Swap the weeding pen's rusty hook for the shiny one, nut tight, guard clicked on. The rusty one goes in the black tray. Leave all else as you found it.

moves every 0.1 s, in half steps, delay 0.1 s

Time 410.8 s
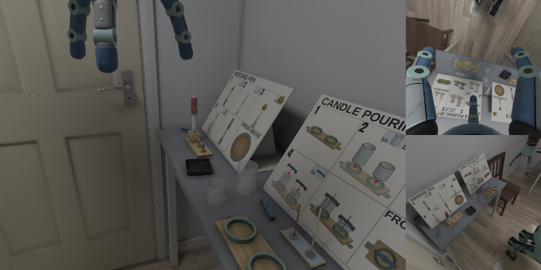C522 R479504326500600499493501600142t500418647i571541647m429541647e392446314

hold
B501502500
B505506500
B511512500
B516519500
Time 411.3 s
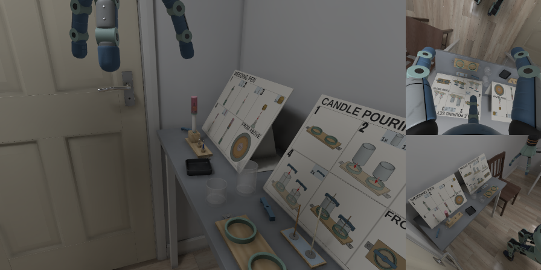C522 R479504327500600500493500600142t500418647i571541647m429541647e393446315

B520524500
B524529500
B527532500
B529534500
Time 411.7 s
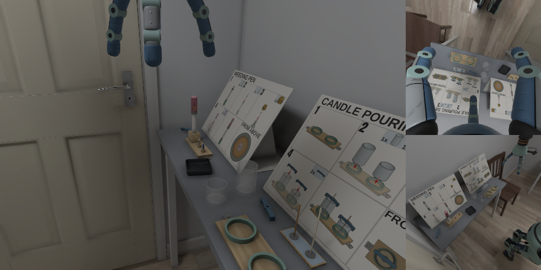C522 R488504339500600499493501600142t500418647i571541647m429541647e400446325

B529535500
B529534500
B528533500
B525530500
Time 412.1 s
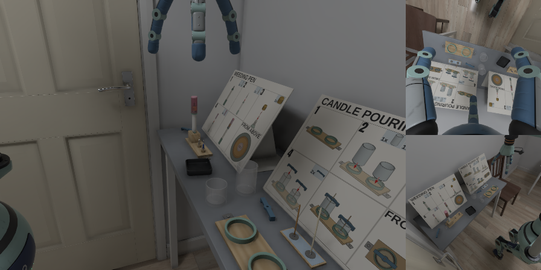C522 R500504356500600499493501600142t500418647i571541647m429541647e412446342

B522527500
B519523500
B515517500
B510511500
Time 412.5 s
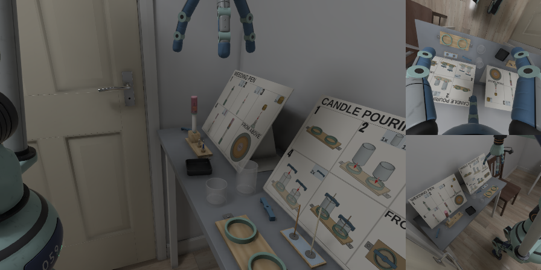C522 R509504368500600499493501600142t500418647i571541647m429541647e421446354

hold
hold
hold
hold
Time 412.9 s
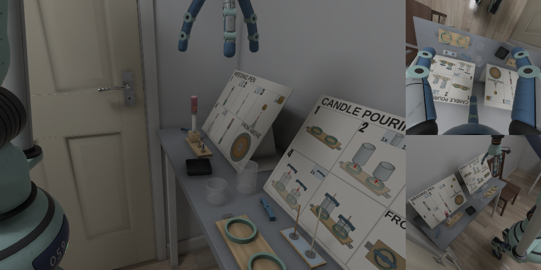C522 R510504369500600499493501600142t500418647i571541647m429541647e424446357

hold
hold
hold
R495506525t500503500i497498500m503498500
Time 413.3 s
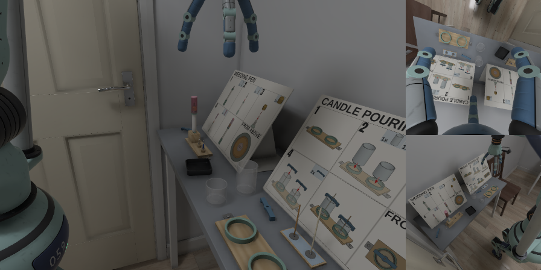C522 R510504369500600499493501600142t500418647i571541647m429541647e424446357

R491514554t500512500i490494500m510494500
R487522579i490494500m510494500
R484526591502500500500t500510499i491495499m509495499
R483528599t500506499i491495499m509495499
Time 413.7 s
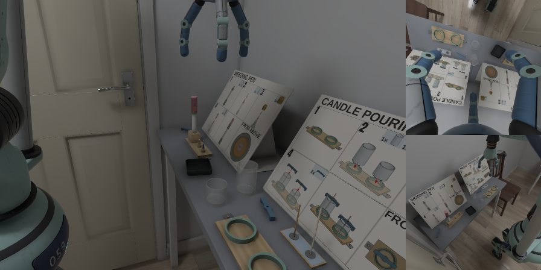C522 R508508382500600499493501600124t500430647i561535647m439535647e424446358

R483526599t500505500i490495500m510495500
R484526601t500505500i489494500m511494500
R484528601502500502500t500507500i489494500m511494500
R484528601t500508500i490494500m510494500
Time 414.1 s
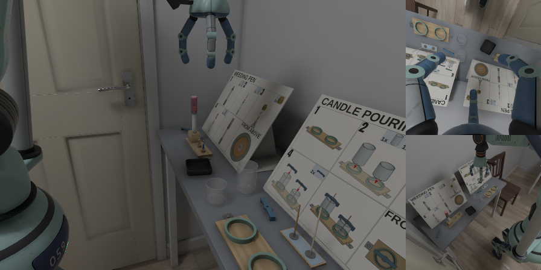C522 R505514404500600499493501600101t500437646i549528647m451528647e427447362

R485528599t500509500i490494500m510494500
R483526599t500509500i490494500m510494500
R484526601t500509500i490494500m510494500
R484528601t500508500i490494500m510494500
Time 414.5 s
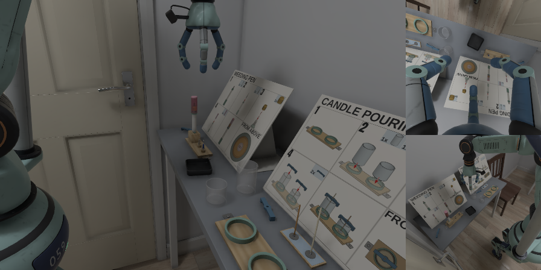C522 R501520426500600499493501600075t500448646i537521647m463521647e433450370

R486528601t500512500i496497500m504497500
R484528601t500512500i496497500m504497500
R483528599t500512500i497498500m503498500
R485528599t500503500i494497499m506497499
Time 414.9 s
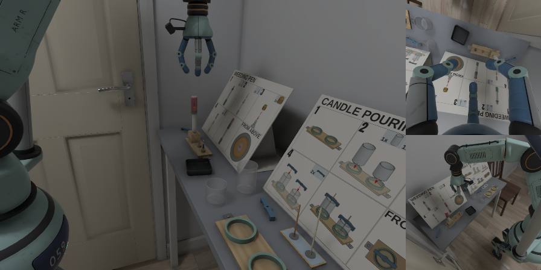C522 R498526448500600499493501600055t500462647i530517647m470517647e438456382

R485528599t500513496i480489492m520489492
R486528591t500505499i494497498m506497498
R487528579t500515496i486492494m514492494
R491526554t500497502i511506504m489506504
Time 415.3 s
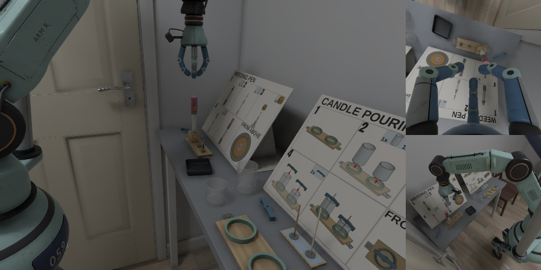C522 R494532469500600499493501600029t500472645i517510643m483510643e443465397

R496520527
R499510510i512507504m488507504
Rt500497501
hold
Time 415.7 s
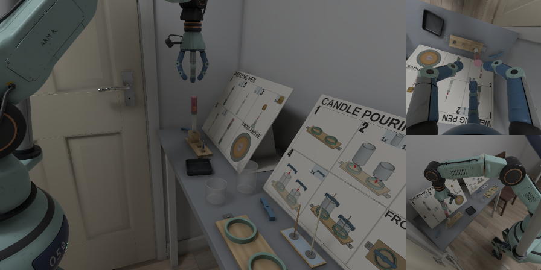C522 R494536475500600500493500600045t500469646i526515646m474515646e444469403

hold
R501518504
R502536512
R504546516
R504546516
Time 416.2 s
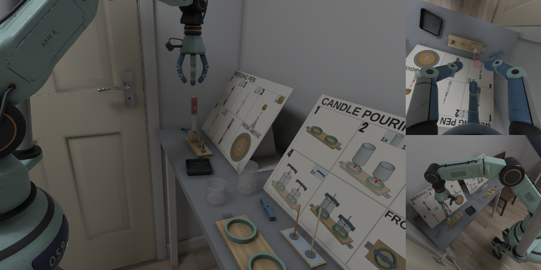C522 R494539476500600500493500600047t500469647i527516646m473516646e444470404

R504546514
R504546514500500500500
R501546508
R501544504
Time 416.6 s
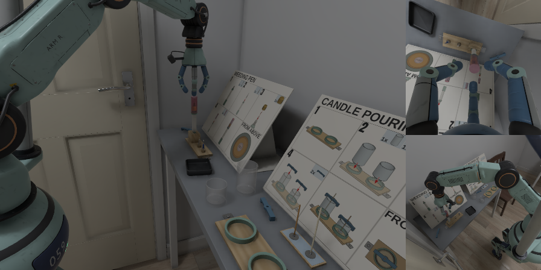C522 R495550479500600500493500600047t500469647i527516646m473516646e446474408

R500534500
R500526500
R500514500
hold
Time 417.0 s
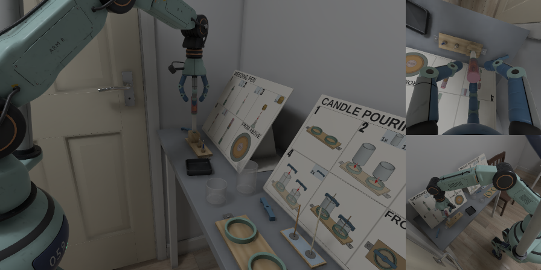C522 R495558479500600500493500600047t500469647i527516646m473516646e447476409

hold
Rt500506500i496498500m504498500
Rt500512500i490494500m510494500
Rt500512500
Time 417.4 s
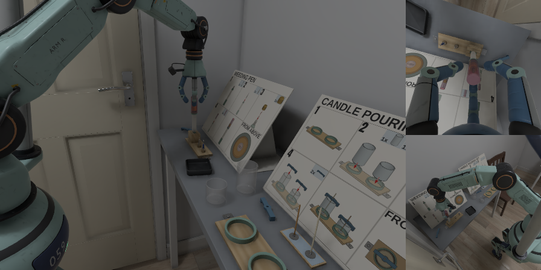C522 R495558479500600500493500600042t500472647i526515646m474515646e447476409

Rt500505500i490494500m510494500
Rt500505500i496498500m504498500
Rt500501500
Rt500508496i492495495m508495495
Rt500516491i480488487m520488487
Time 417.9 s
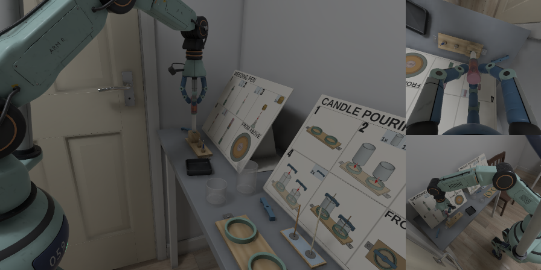C522 R495558479500600500493500600022t500482647i517510647m483510647e447476409

Rt500523487i472484480m528484480
Rt500523487i471484479m529484479
Rt500523487
R500500500
Ri472483479m528483479
R500500498
R503500492
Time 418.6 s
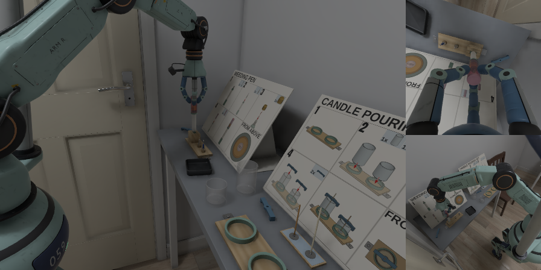C522 R495558479500600500493500600017t500484645i515509645m485509645e447476409

R506498487
R505498489
R501498494
R501494496
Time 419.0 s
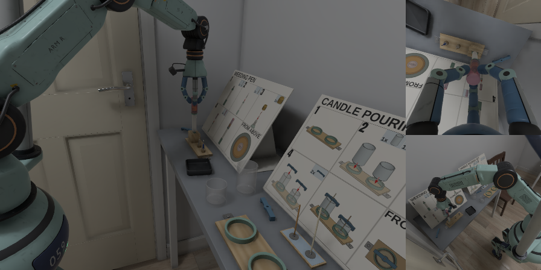C522 R495558478500600500493500600017t500484645i515509645m485509645e447475407

R502490498
R502488498
R500488498
R498488500
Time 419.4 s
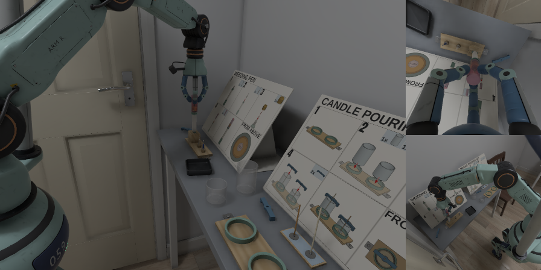C522 R495557478500600500493500600017t500484645i515509645m485509645e447475407

R497488505
R497488508
R497490508
hold
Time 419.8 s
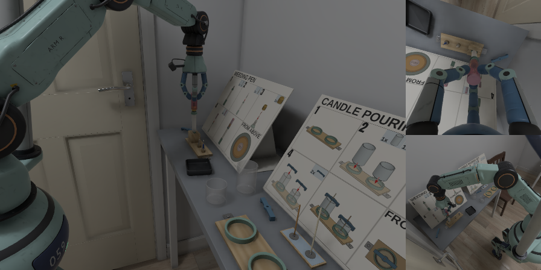C522 R495554479500600500493500600017t500484645i515509645m485509645e447475408

R498498502
hold
hold
R500484500i471484479m529484479
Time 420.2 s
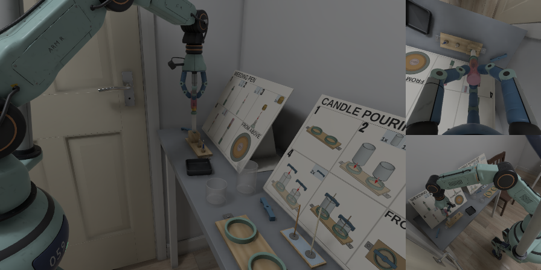C522 R495553479500600500493500600017t500484645i515509645m485509645e447475408

R500462500500504500500
R500440500500528500500
R497430490500552500500
R484448458500564500500
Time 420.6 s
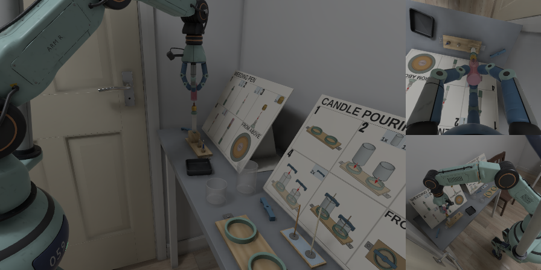C522 R495544479500600500507500600017t500484645i514509645m485509645e446474407

R472480425498570500500
R465508410498570500500
R467532410500570500500
R473556421500572500500
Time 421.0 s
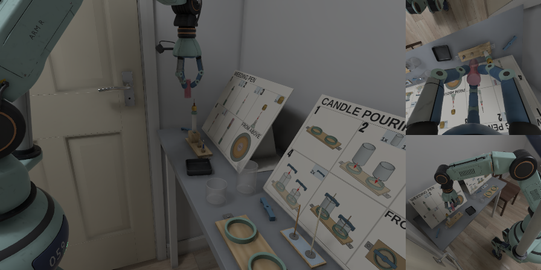C522 R488541464501600500556500583017t500484645i514509645m485509645e440462395

R477572433498572502500
R480584446498570502500
R484590458500568500500
R488594469500570500500
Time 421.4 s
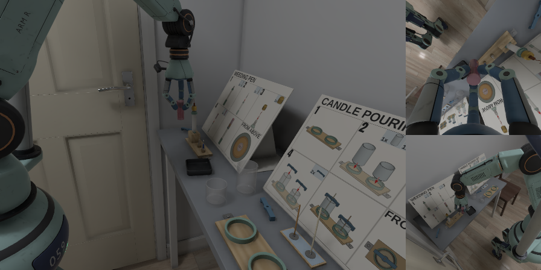C522 R484558450500600500590500543017t500484645i514509645m485509645e437457386

R493596479500570500500
R496600488500560500500
R497592496500546500500
R500572500500528500500
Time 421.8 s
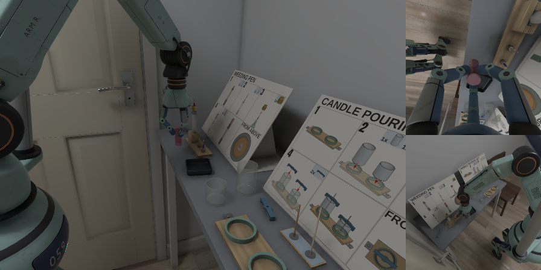C522 R482579446500600500600500497017t500484645i514509645m485509645e442460390

R500552500
R500534498
R500520498t500517491i477488486m523488486
R500510500t500506497i492496496m508496496
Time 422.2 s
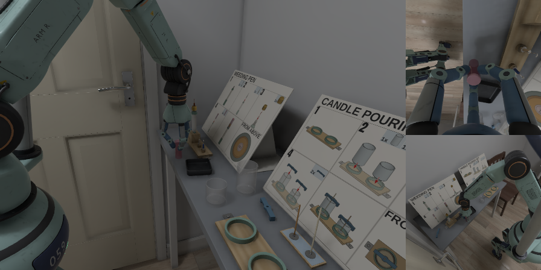C522 R482590446500600500599500488017t500484645i514509645m485509645e446465395

Rt500499500i501500500m499500500
Rt500497500i503501500m498501500
Rt500495500i504502500m496502500
Rt500492501i506503501m494503501
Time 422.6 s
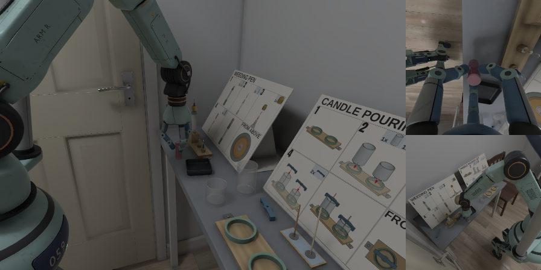C522 R482590446500600500599500488022t500482645i517510645m483510645e446466395

Rt500493501i506503501m494503501
Ri504502501m496502501
hold
hold
R500474502
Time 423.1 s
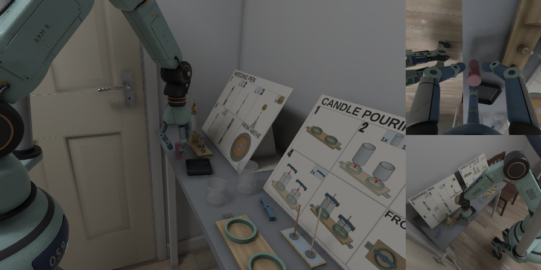C522 R482590446500600500599500489036t500474646i523513646m477513646e446466395

R500446502500504500500
R500422502500526500500
R503410504500550500500
R506404513498568502500
